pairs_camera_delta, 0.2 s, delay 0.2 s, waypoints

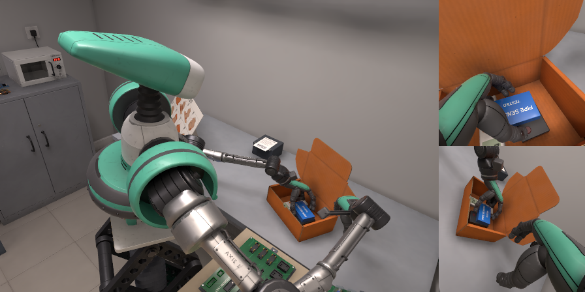R 379 237 883, 14 76 64, 9 -65 75, 67, tips 15 6 124, 24 88 126, 6 88 126, -10 40 66, -22 39 60. L 331 251 1136, 13 99 11, -93 16 -33, 69, tips 15 -5 125, 24 -88 126, 6 -89 125, -10 -40 65, -21 -39 58. Base. Camera 843, 5 -84 -54

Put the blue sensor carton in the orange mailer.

R: position x=+0 y=+0 z=+0 grip=+1 thumb thumb_x=+0 thumb_y=+1 thumb_z=+0 index index_x=+0 index_y=+0 index_z=+0 middle middle_x=+1 middle_y=+0 middle_z=+0 ring ring_x=+0 ring_y=+0 ring_z=+0 little little_x=+0 little_y=+0 little_z=+0 | L: position x=-4 y=-13 z=-8 rotation rx=-0.3 ry=-0.1 rz=-0.3 grip=+1 thumb thumb_x=-1 thumb_y=+0 thumb_z=+0 index index_x=+0 index_y=+0 index_z=+0 middle middle_x=+0 middle_y=-1 middle_z=+0 ring ring_x=+0 ring_y=+0 ring_z=+0 little little_x=+1 little_y=+0 little_z=+1 | base forward=+0 left=+0 turn_left=+0.0
